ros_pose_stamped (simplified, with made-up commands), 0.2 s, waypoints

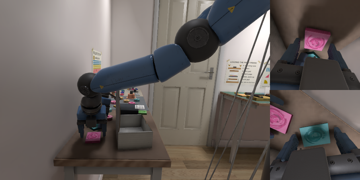R 662 -122 804, 20 24 -95, 76 -65 0, 94. L 632 -14 805, 10 -39 -91, 97 25 0, 73. Base. Camera 443 516 1077, 6 -98 -17, -100 -6 4
right_pose: {position: {x: 0.6616, y: -0.1220, z: 0.8036}, orientation: {x: -0.896, y: -0.416, z: -0.141, w: 0.066}}
right_gripper: {position: 0.0940}
left_pose: {position: {x: 0.6315, y: -0.0139, z: 0.8054}, orientation: {x: 0.599, y: 0.773, z: -0.128, w: 0.164}}
left_gripper: {position: 0.0730}
base: {forward: 0.0000, left: 0.0000, turn_left: 0.000}

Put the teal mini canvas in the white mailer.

right_pose: {position: {x: 0.6614, y: -0.1208, z: 0.7984}, orientation: {x: -0.896, y: -0.416, z: -0.142, w: 0.065}}
left_pose: {position: {x: 0.6308, y: -0.0141, z: 0.8004}, orientation: {x: 0.598, y: 0.774, z: -0.127, w: 0.165}}
base: {forward: -0.0001, left: 0.0000, turn_left: 0.000}
